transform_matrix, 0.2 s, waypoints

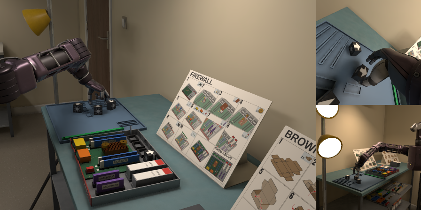R 627 -87 64, 0 0 -100, 58 -82 0, 51, tips 12 7 105, 20 71 105, 5 71 105, -8 33 56, -18 33 50. Base. Camera -485 -886 554, 86 38 -34, 42 -91 4
matrix: 0.817 0.577 -0.001 0.627 0.577 -0.817 -0.003 -0.087 -0.003 0.002 -1.000 0.064; gripper: 0.051; thumb: 0.012 0.007 0.105; index: 0.020 0.071 0.105; middle: 0.005 0.071 0.105; ring: -0.008 0.033 0.056; little: -0.018 0.033 0.050
base: 0.000 0.000 0.000

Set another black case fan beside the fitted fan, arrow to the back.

matrix: 0.817 0.577 -0.001 0.626 0.577 -0.817 -0.003 -0.088 -0.003 0.002 -1.000 0.064; ring: -0.009 0.033 0.056; little: -0.018 0.033 0.049
